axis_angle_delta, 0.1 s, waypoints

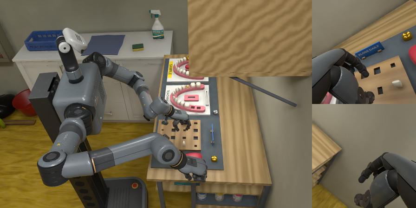R 540 -429 330, 0 -1 -100, 100 -1 0, 13, tips 17 26 123, 25 66 125, 6 44 75, -13 40 67. L 519 13 110, 1 0 -100, -98 -21 -1, 18, tips 17 -22 123, 26 -70 125, 6 -44 75, -13 -40 67. Camera 473 -1008 1270, -6 73 -69, 100 -1 -9

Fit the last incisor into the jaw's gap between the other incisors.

right position: 0.0 0.0 0.0; rotation: 0.37 0.11 0.92 0.5; gripper: 1.4; thumb: 0.0 -0.1 0.0; index: 0.0 0.0 0.0; middle: 0.0 -0.1 0.0; ring: 0.0 0.0 -0.1
left position: 0.2 -2.4 -0.5; rotation: -0.12 -0.59 -0.80 3.7; gripper: 1.9; thumb: 0.1 -0.1 0.0; index: 0.0 0.1 0.0; middle: 0.0 0.0 -0.2; ring: 0.0 0.0 0.0
